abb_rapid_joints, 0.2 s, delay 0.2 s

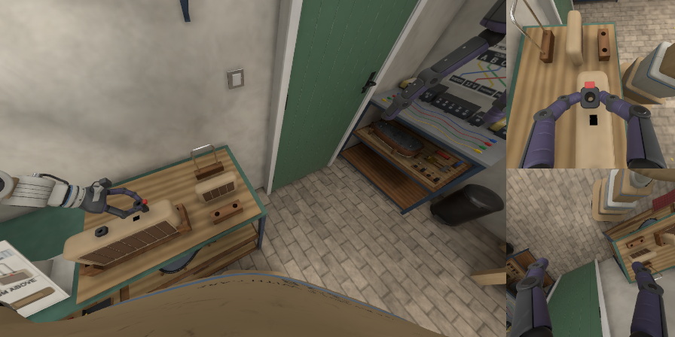R joints 163 23 -130 99 -84 62 55, 314 -266 1445, 0 0 -100, 0 100 0, 126, tips 0 -74 146, 0 74 147. L joints 6 77 -23 97 -53 13 127, 338 414 1050, 29 -49 -82, -87 -50 0, 23, tips 0 19 145, 0 -20 145. Torso joints 725. Base. Head 2 52. Camera 90 4 1588, 61 2 -79, 3 -100 0
T_ROB_R: MoveAbsJ [163.0,22.8,-130.5,99.2,-83.7,62.4,54.7], vmax, fine, tool0;
T_ROB_R: g_MoveTo 126.1;
T_ROB_R: Set_thumb [0.0,-74.4,146.1];
T_ROB_R: Set_index [0.0,73.6,146.7];
T_ROB_L: MoveAbsJ [5.7,77.4,-23.2,96.8,-52.7,13.3,127.4], vmax, fine, tool0;
T_ROB_L: g_MoveTo 23.1;
T_ROB_L: Set_thumb [0.0,19.2,145.1];
T_ROB_L: Set_index [0.0,-20.5,145.4];
Set_torso [725.3];
Set_base [0.0,0.0,0.0];
Set_head [1.9,52.0];

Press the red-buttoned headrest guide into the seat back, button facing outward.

T_ROB_R: MoveAbsJ [163.1,22.5,-130.1,99.2,-83.7,62.5,55.1], vmax, fine, tool0;
T_ROB_L: MoveAbsJ [5.3,77.6,-23.1,96.6,-52.4,13.6,127.3], vmax, fine, tool0;
T_ROB_L: g_MoveTo 8.4;
T_ROB_L: Set_thumb [0.0,-7.9,131.6];
T_ROB_L: Set_index [0.0,19.5,123.4];
Set_base [0.1,-0.1,0.0];
Set_head [1.8,51.9];
